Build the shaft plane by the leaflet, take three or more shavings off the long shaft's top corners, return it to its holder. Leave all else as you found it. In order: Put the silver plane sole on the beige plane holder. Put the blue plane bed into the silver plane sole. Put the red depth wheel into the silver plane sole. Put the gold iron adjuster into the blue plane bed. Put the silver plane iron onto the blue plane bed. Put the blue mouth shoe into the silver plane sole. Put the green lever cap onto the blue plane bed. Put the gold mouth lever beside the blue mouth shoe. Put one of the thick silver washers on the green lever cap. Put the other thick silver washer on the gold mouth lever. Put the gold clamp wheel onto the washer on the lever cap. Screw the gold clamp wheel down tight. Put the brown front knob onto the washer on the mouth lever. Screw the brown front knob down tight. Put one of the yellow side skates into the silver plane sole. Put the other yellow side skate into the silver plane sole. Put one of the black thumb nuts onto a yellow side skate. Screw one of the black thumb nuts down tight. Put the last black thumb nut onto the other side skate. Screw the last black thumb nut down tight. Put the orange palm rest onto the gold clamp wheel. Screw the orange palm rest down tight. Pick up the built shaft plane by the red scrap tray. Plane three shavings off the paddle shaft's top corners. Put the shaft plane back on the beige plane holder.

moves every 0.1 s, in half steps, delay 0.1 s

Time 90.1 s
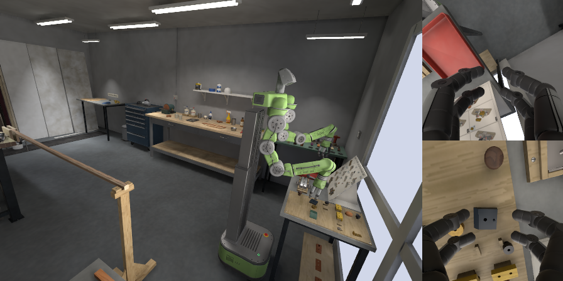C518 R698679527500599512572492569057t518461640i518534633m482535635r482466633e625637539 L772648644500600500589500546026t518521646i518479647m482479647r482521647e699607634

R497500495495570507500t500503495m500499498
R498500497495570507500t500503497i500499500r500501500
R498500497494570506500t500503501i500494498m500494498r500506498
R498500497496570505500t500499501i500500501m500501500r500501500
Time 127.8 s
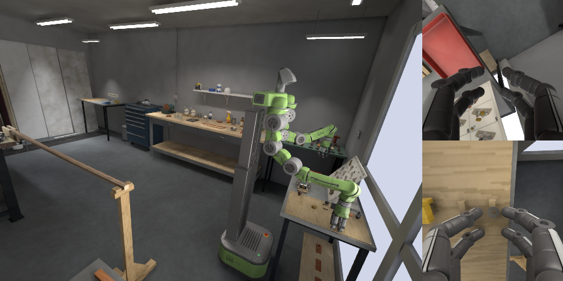C518 R698688465500600500450500413027t519478646i518521646m482521646r482479646e640621517 L772648644500600500589500546026t518521646i518479647m482479647r482521647e699608634

hold
Rt500502500i500498500m500498500r500502500
Rt500504500i500496500m500496500r500504500
hold
Rt500504500i500496500m500496500r500504500
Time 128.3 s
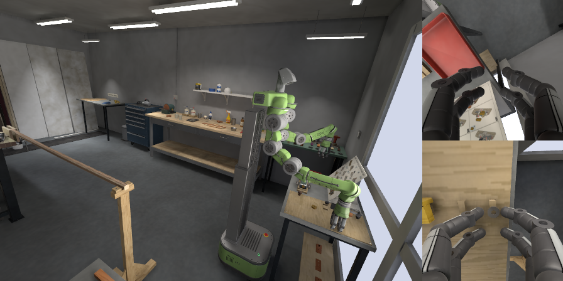C518 R698688465500600500450500413022t519481646i518519646m482519646r482481646e640621517 L772648644500600500589500546026t518521646i518479647m482479647r482521647e699608634

Rt500504500i500496500m500496500r500504500
Rt500504500i500496500m500496500r500504500
Rt500504500i500496500m500496500r500504500
Rt500499500i500501500m500496500r500504500
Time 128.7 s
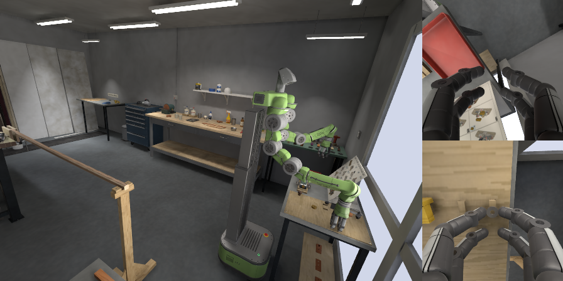C518 R698688465500600500450500413016t519484647i518516647m482515646r482486646e640621517 L772648644500600500589500546026t518521646i518479647m482479647r482521647e699608634

Rm500496500r500504500
Rm500496500r500504500
Rm500496500r500504500
Rm500496500r500504500
